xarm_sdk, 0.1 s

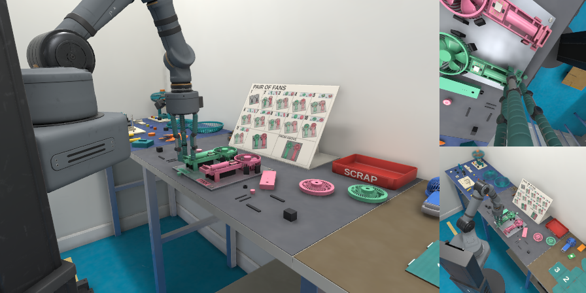R 478 3 57, 0 0 -100, -78 -62 0, 31. Base. Camera -266 -448 319, 88 39 -26, 40 -92 -3
arm.set_servo_cartesian([478.3, 2.6, 57.5, 179.8, -0.2, -51.4])
arm.set_gripper_position(205)
base.move(0.0, 0.0, 0.0)

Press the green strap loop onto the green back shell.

arm.set_servo_cartesian([478.3, 2.6, 46.5, 179.7, -0.1, -51.4])
arm.set_gripper_position(121)
base.move(0.0, -0.1, 0.0)
